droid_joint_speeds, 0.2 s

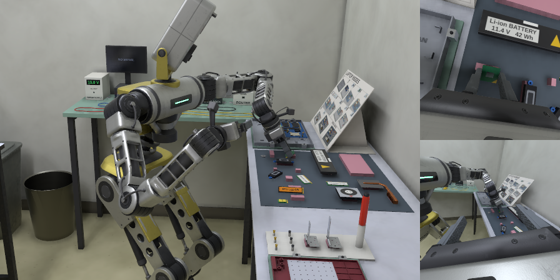R joints 34 24 -6 110 -62 88 -62, 367 -81 1010, -22 97 -8, 90 23 36, 110. L joints 92 74 -102 138 -130 88 99, 387 314 822, 45 29 -84, 52 -85 -2, 37. Torso joints 284. Base. Camera 1055 -1197 1415, -54 78 -32, 82 57 2

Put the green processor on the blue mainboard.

[0.00, 0.00, 0.00, 0.01, 0.00, 0.00, 0.00, 0.00, 0.09, 0.03, 0.10, 0.02, 0.15, 0.08, -0.08, 0.69, 0.000, 0.000, 0.000, 0.00]
